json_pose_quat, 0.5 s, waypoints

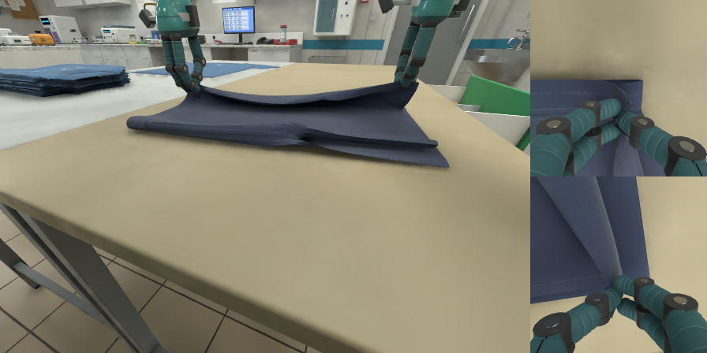R 679 -151 263, 11 -2 -99, 98 -16 11, 0, tips 0 -6 146, 12 4 147, -12 5 147. L 626 283 245, 8 -1 -100, 98 -16 8, 0, tips 0 7 146, 12 -6 148, -12 -5 148. Base. Head 13 33. Camera 183 19 322, 82 19 -54, 22 -97 0
{"right": {"position": [0.679, -0.151, 0.263], "rotation": [0.042, 0.761, 0.646, 0.037], "gripper": 0.000, "thumb": [0.000, -0.006, 0.146], "index": [0.012, 0.004, 0.147], "middle": [-0.012, 0.005, 0.147]}, "left": {"position": [0.626, 0.283, 0.245], "rotation": [0.031, 0.760, 0.648, 0.028], "gripper": 0.000, "thumb": [0.000, 0.007, 0.146], "index": [0.012, -0.006, 0.148], "middle": [-0.012, -0.005, 0.148]}, "base": [0.000, 0.000, 0.000], "head": [0.225, 0.576]}

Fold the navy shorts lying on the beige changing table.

{"right": {"position": [0.675, -0.151, 0.268], "thumb": [0.000, 0.021, 0.131], "index": [0.012, -0.017, 0.136], "middle": [-0.012, -0.014, 0.136]}, "left": {"position": [0.621, 0.284, 0.250], "rotation": [0.031, 0.760, 0.648, 0.027], "thumb": [0.000, -0.020, 0.130], "index": [0.012, 0.015, 0.136], "middle": [-0.012, 0.016, 0.136]}}
